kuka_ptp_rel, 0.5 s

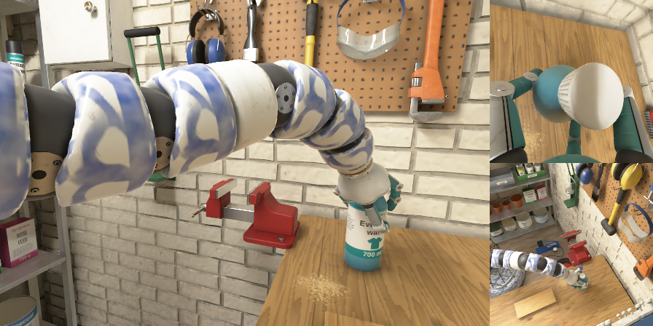R joints 22 17 -23 12 -23 -20 84, 1034 -35 986, 69 17 -71, 24 -97 0, 59, tips 0 -55 146, 20 17 144, -22 23 143. Torso joints 661. Camera 559 -383 1171, 43 89 -17, 90 -43 2

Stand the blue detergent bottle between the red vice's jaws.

PTP_REL {A1 0.05, A2 0.11, A3 -0.62, A4 0.79, A5 -0.09, A6 -1.17, A7 -1.03}
GRIP(44.2)
SET_index({index_x 3.7, index_y -1.2, index_z 2.3})
SET_middle({middle_x -3.1, middle_y -1.9, middle_z 0.1})
